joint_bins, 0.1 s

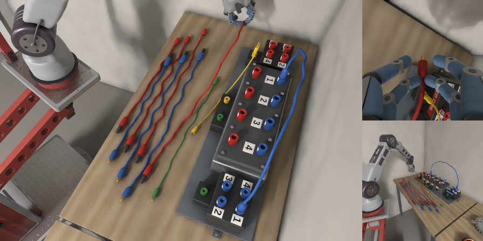R joints 40 36 89 20 30 -11, 882 -430 138, 45 -15 -88, 61 -67 43, 33, tips 18 -25 147, 18 24 147, -18 10 144, -18 -10 144. Torso joints 361. Base. Camera 30 -827 852, 41 34 -85, 64 -77 1

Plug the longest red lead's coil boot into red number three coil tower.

127 130 120 111 134 132 67 128 128 128 128 128 128 128 128 128 128 128 128 128 128 128 128
